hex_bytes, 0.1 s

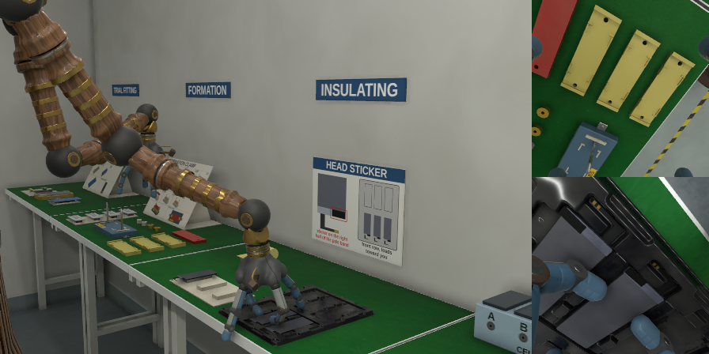R 2 583 1400, 11 99 8, -60 0 80, 41, tips 0 -31 164, 125 0 174, 0 29 164, -115 0 177. L -445 369 2139, 0 100 0, 34 0 -94, 195, tips 0 110 179, 110 0 179, 0 -110 179, -110 0 179. Camera 591, 0 15 99, 100 0 0

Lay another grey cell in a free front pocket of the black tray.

800800804800800800C7A8008008007F180080A80080D7FF800800800800800800800800800000800800800800800800800800800800800800
